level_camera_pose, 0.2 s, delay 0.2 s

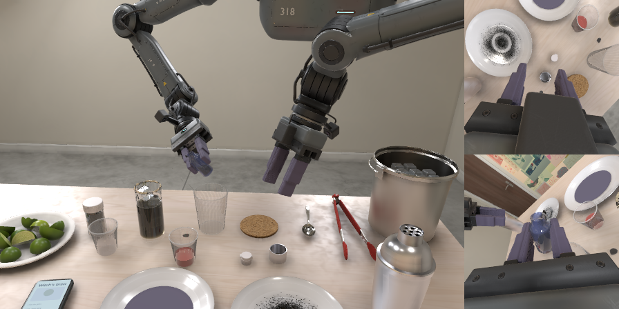R -79 348 761, 27 26 -93, -78 63 -5, 29. L 90 326 618, -38 91 -18, -42 0 91, 48. Base. Camera 545, 0 40 92, 100 0 0
R480587440527526407422563495029 L523582405462591482458500591048 B500500500

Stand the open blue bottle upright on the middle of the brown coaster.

R496591442527526407409539485000
